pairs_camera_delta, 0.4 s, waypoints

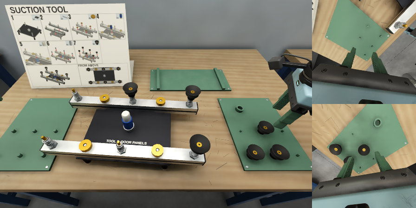R 344 29 405, 0 65 76, 44 -69 58, 61. L -389 4 342, 0 65 76, 37 71 -60, 46. Base. Head 0 50. Camera 1281, 0 -65 -76

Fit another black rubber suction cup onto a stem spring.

R: position x=-1 y=+45 z=+53 rotation rx=+0.1 ry=+0.1 rz=+0.0 | L: position x=+0 y=+0 z=+0 | base forward=+0 left=+0 turn_left=+0.0
